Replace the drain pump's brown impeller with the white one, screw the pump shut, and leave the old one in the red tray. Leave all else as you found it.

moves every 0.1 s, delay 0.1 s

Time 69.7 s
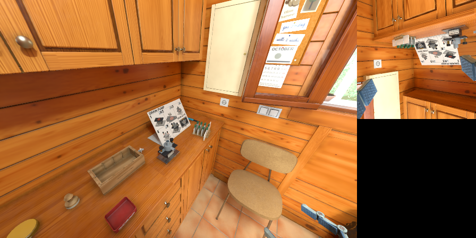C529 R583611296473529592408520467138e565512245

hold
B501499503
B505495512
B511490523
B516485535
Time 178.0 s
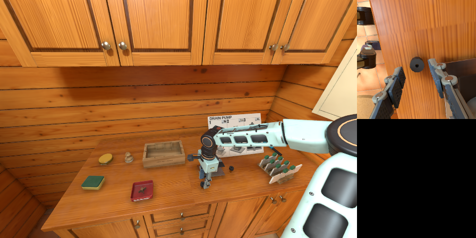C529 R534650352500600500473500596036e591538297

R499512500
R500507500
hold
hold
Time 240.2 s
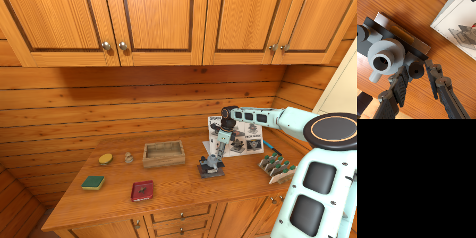C529 R565634385500600501524499597033e590542303

R500501500500446500500
R500501500500447499500e513516502
R500500500500447499500
R500500500500447500500
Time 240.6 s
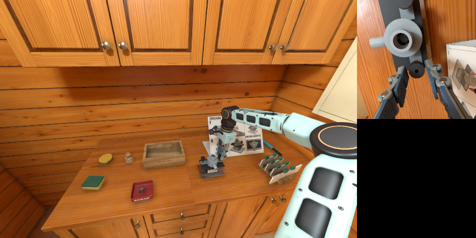C529 R565634385500600501446499584033e595548303

R500500500500447500500e511515502
R500500500500447500500
R499500501500451500500
R499500500500469499500e505510502
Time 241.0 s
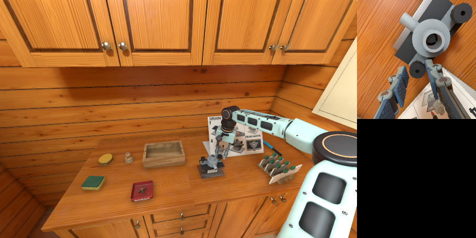C529 R565634385499600501404499526033e599555304

R500501500500488499500
hold
R500501500500501500467
hold
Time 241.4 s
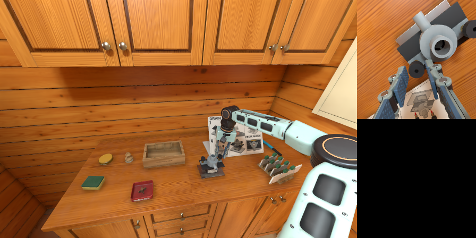C529 R565634385500600501402500522027e600556304

hold
hold
hold
hold
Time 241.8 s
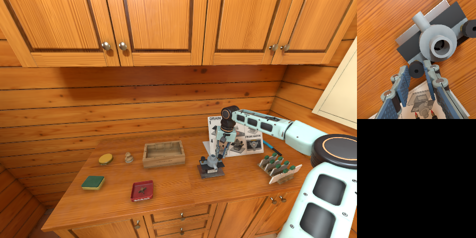C529 R565634385500600501403500522026e600556304

R501501500500503500500
R501501500500522500500
R500501500500543500500
R500501500500552501500e491486498
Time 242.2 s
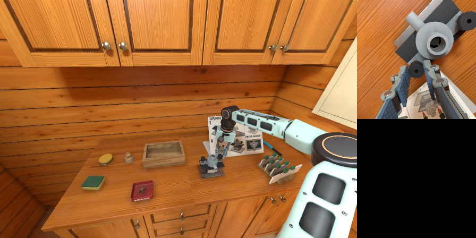C529 R565634385500600501414500552026e598553304

R500501500500554501500
R500501500500554501500e490486498
R500501500500554501500
R500501500500553500500e489487499
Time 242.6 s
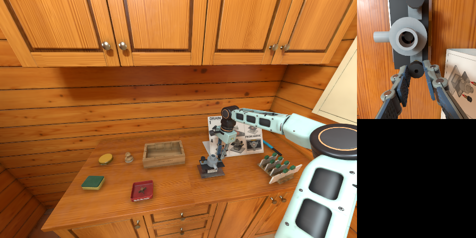C529 R565634385500600500488499599026e593546303

R500501500500553500500
R500501500500554500500
R500501500500554500500e487487499
R500501500500554500500
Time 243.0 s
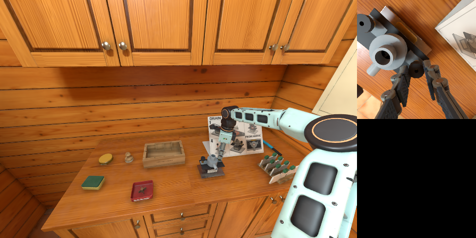C529 R565634385500600501563500577026e588541303

R500501500500554500500
R500501500500553500500
R500501500500553501500e487490501
R500501500500553501500
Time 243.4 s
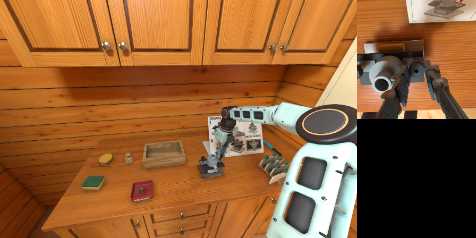C529 R565634385500600501598500518026e581535303

R500500501500553501500
R500500501500554501500e486493501
R500500501500555500500
R500500501500554500500
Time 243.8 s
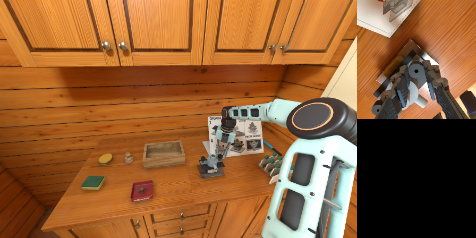C529 R564634385499600500575501434026e574531303

R501500500500553500500
R501500500500554500500e487493501
R501500500500554500500
R501500500500553500500
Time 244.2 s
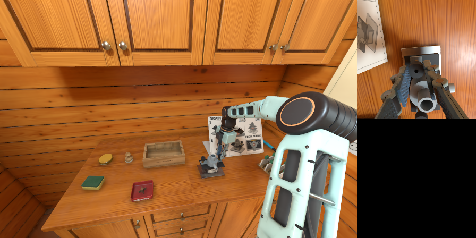C529 R564634385499600500515500401026e568529304

R501500500500553500500
R501500500500554500500e487496501
R501500500500549500514
R501500500500531500507
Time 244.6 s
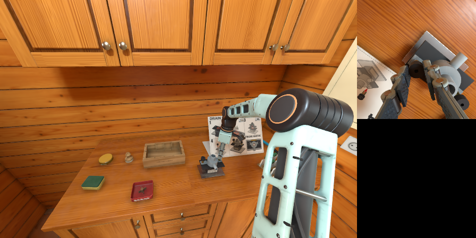C529 R564634385500600501441500419027e562527305

R500500500500512500500
hold
hold
hold
R499501500500477500500
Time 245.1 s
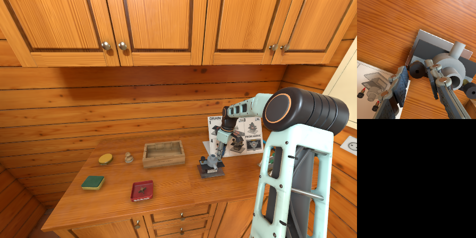C529 R565634385500600501433500426033e561526305

R499501500500455499500e513504498
R501501500500447499500
R501501500500446500500
R500500500500446500500
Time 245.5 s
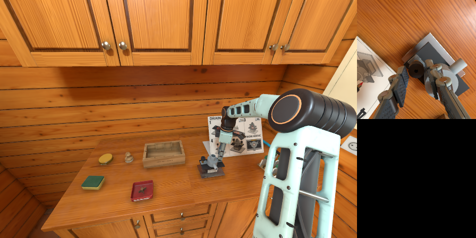C529 R564634385499600501499501400033e566528304

R500500500500446499500e515505498
R500500500500447499500
R500500500500447500500
R500500500500447500500e517508499
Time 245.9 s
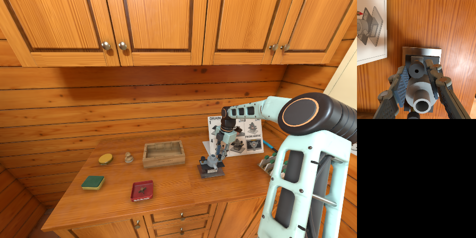C529 R564634385500600501572501430033e573530303

R500500500500447500500
R500501500500446500500
R499500500500447499500e516511500
R500501499500447499500
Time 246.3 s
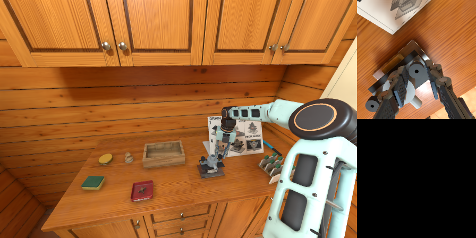C529 R564634385499600501600501493033e580534303

R500501500500447500500
R501502500499446500500
R500501500500447499500e515513501
R500501500500447499500
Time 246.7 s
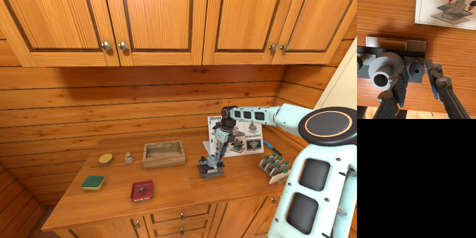C529 R564634385500600501567500574033e587539303

R500501499500447500500
R500501500500447500500e515515500
R500501500500446500500
R500500500500447499500
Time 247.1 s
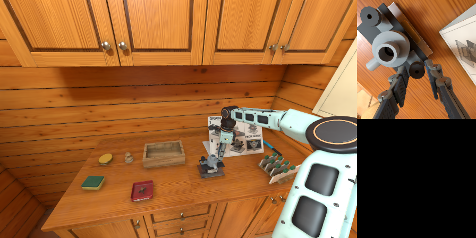C529 R564634385499600500493500600033e592546303

R500500500500447499500e512514501
R499500500500447500500
R500501501500447500500
R500500500500447500500e510516501
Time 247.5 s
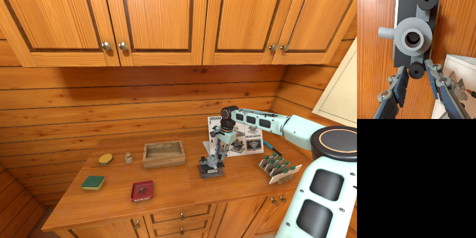C529 R564634385500600500430500572033e597552304

R499500500500451500500
R500500500500469500500
hold
R500501500
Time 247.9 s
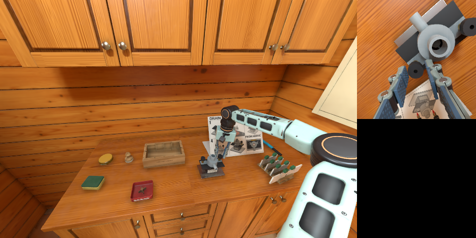C529 R564634385500600500402500522033e599556304

R500501500500500500467
hold
hold
hold
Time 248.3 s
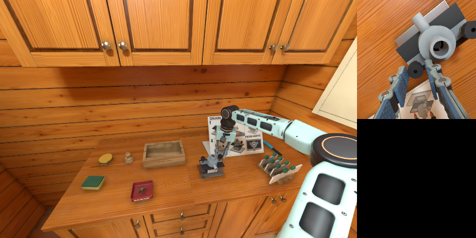C529 R564634385500600500402500522026e599555304

hold
hold
R499501500500504500500
R499501500500523500500
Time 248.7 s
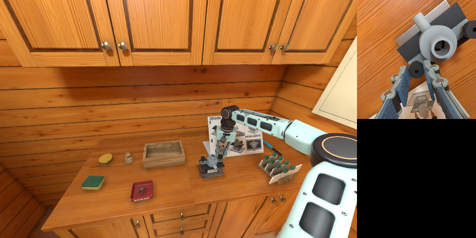C529 R564634385500600500403500524025e599555304

R499501500500544500500e494490499
R499501500500554500500
R499501500500556500500
R499501500500555501500e490486498
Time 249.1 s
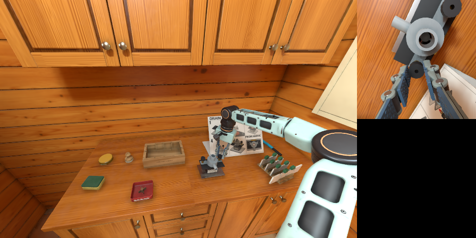C529 R564634385500600500435500576025e595549304

R499501500500556501500
R499501500500556500500e488486499
R499501500500555500500
R499501500500554500500
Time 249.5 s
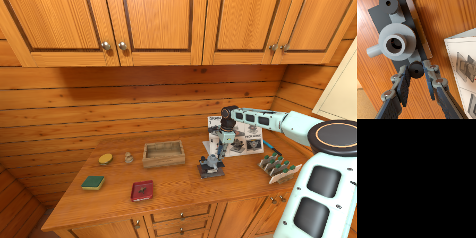C529 R564634385500600501513500599025e590543303

R499500500500556500500e486486500
R499500500500556500500
R499500500500555501500
R499500500500556500500e484488500
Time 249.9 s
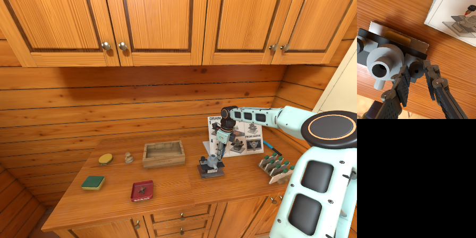C529 R564634385500600501587500549025e584537303

R499500500500555500500
R499500500500555501500
R499500500500555501500e485491501
R498500500500555501500
